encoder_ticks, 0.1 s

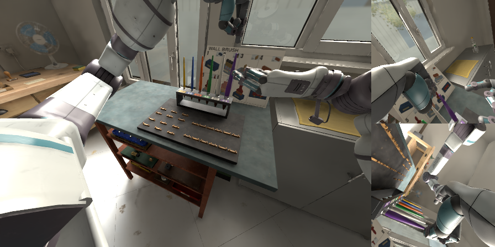R joints 98 22 -49 105 122 -45 -129, 681 217 252, 43 90 -1, -90 43 7, 53, tips 21 8 153, 21 108 154, 9 54 93. L joints 112 63 -34 114 74 -83 34, 731 315 339, 30 -17 -94, -93 17 -32, 0, tips 30 -55 100, 26 -60 154, 8 -55 93. Torso joints 271. Camera 242 61 388, 53 55 -64, 72 -69 0
3161,2301,1493,3247,3435,1537,579,53,21,8,153,21,108,154,9,54,93,3325,2764,1662,3343,2886,1109,2434,0,30,-55,100,26,-60,154,8,-55,93,271

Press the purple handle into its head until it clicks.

3164,2300,1493,3245,3435,1537,581,53,21,7,153,21,108,154,9,54,92,3354,2799,1683,3368,2936,1078,2442,0,31,-55,100,26,-59,154,8,-55,94,268
